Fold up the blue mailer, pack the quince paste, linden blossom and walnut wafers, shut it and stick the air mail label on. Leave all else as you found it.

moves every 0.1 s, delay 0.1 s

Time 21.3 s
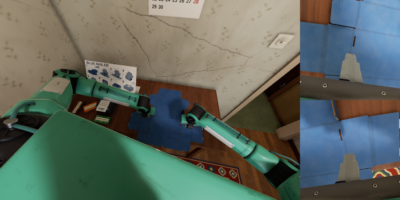C556 R565687321502600510598500481000e628622246 L494686338510599512598492480000e405596337 E522555

R520524460495500501500 L464526466494499505500e479503486
R520524461495500501500 L464527467494500505500
R519525463495500501500 L466527469494500505500
R513523475 L475525477496500504500
R507521488498500501500 L485524486498500503500
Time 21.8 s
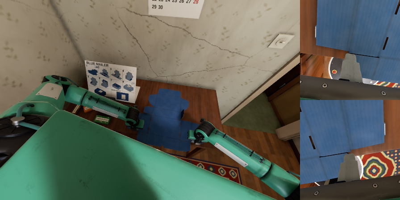C556 R575700301500600501598500481000e635622232 L475699320501600501598499481000e396599330 E522555

R504519497 L494522495499500501500
R502517501 L499518500
R501510501 L501510501
hold
hold
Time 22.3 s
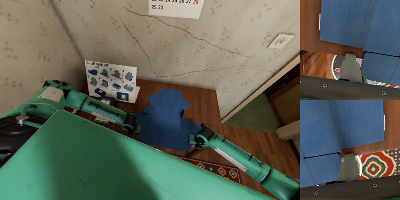C556 R576706299500600500598500481000e634623232 L473706318500600501598500481000e397602329 E522555

R501503498 L504503500
R500501495 L507501499499501500500
R498502496 L510501498e504500503
R495502500 L511501498500500500500e505501503
R492502502 L510502498e504502502
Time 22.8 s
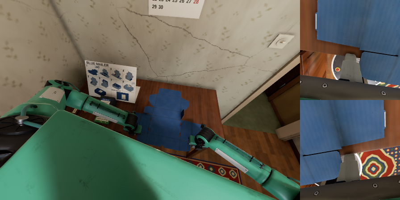C556 R575705298500600500598500481000e634624231 L475706317500600500598500480000e399602330 E522555

R492502502 L509501498
R494503502 L507498499
L506493500
L507488499
L509485499
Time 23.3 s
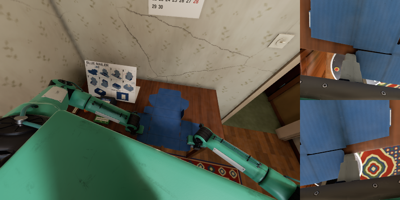C556 R573705298501600500598499481000e633624232 L477704316499600500598501481000e401602331 E522555

L512483499
L516482498
L521482497
L525485496499500497500
L529490495498500492500e505499503
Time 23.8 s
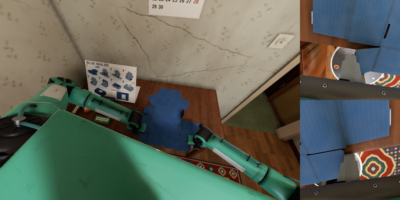C556 R573705298501600500598499481000e633624232 L482693315498600500598502481000e403601334 E522555

L533497495497501487500
L531502495497501484500
L530505494496500482500
L530511494496500481500
L529517495496500482500
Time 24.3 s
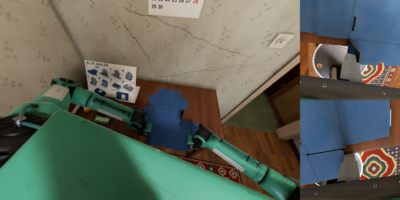C556 R572705298500600500598500481000e632624232 L498693312524597495595475481000e402604331 E522555

L524522496498500489500e505513493
L518524497e512512497
L512519498e509509498
L506512500
L502506500
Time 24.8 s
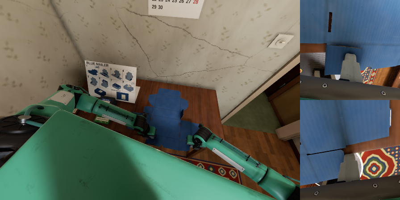C556 R572706298500600500598500481000e632625232 L507703310537593493591463482000e407611329 E522555

L501501501500500501500
L500485501501500507500
L500466501502500513500
L500458501503500516500
L500464501504500517500e520487518
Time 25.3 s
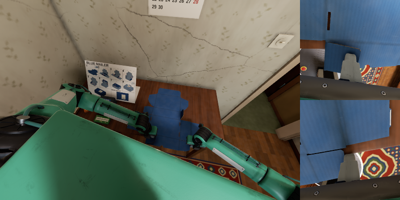C556 R572706298500600500598500481000e632625232 L507694310525597495595474481000e412607334 E522555

L501489505504500517500e529495515
L503516509503500517500
L503535510502500512500
L503540510
L501538506
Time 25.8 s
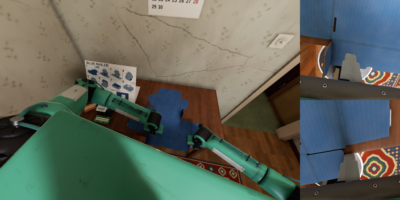C556 R572706298500600500598500481000e631625232 L507697313500600500598500480000e425611337 E522555

L500531502e503509494
R499503501 L501518501
R498502501 L501508501
R496499502
R495494502
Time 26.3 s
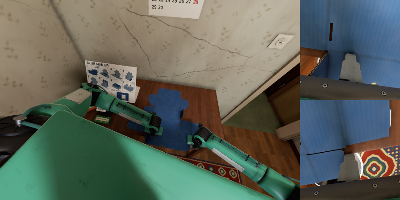C556 R572706299501600500598499481000e632625233 L507706315500600500598500480000e427613336 E522555

R494489502
R492486503
R489485503
R486484504e499499509
R481484505
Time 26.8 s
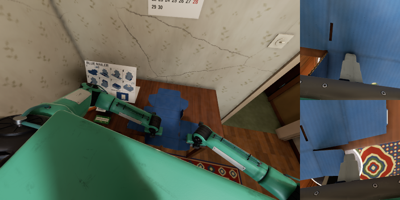C556 R570698299502600500598498481000e632623235 L507705315499600500598501480000e427613336 E522555

R478486506501500503500
R473490507502500508500 L502508501
R470496508503500514500
R471502508503500517500
R473505507504501518500
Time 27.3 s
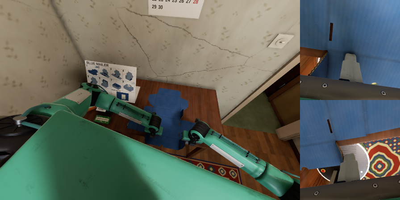C556 R558691301490599502598511481000e631625235 L508705314500600500598500480000e428613336 E522555

R473512507504500519500
R473518507504500518500
R478523506503500511500
R484524504501500504500
R492519503
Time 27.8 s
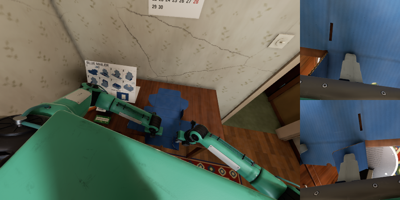C556 R544699304464593508591537482000e625631232 L508705315500600500598500480000e427613336 E522555

R497513502 L502507501
R500507501 L502497501
R501501501500500499500 L502486500500501500500
R502485501498500494500e502495511 L504476497500507500500
R503466500497500488500e503491520 L505474492500515500500
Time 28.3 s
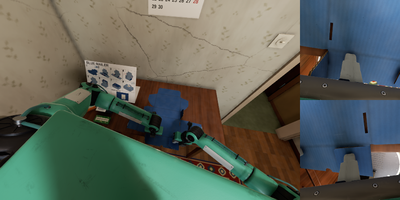C556 R542702304465593507592535482000e623631234 L508701314500600500598500478000e426611337 E522555

R505456500497500484500 L508479489500518500500
R507457500497500485500 L510485489500517500500
R506474500498500491500 L508492494500511500500
R504492500499500496500
hold
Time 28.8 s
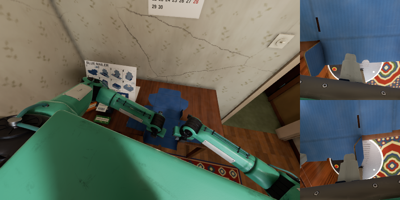C556 R544684304486599503597514481000e624628242 L511692310500600500589500454000e430607340 E522555

hold
hold
hold
L502503501
L503503501
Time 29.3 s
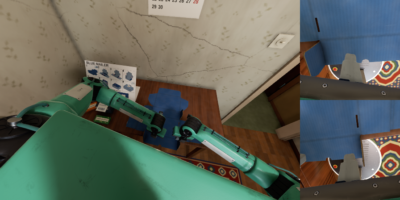C556 R544684304487599503597514481000e624628243 L511692310500600500589500454000e430608340 E522555

hold
hold
hold
R503501522503501498500 L496500520503498499500e489490504
R506501544506501495500 L491498540505495498500e480483506
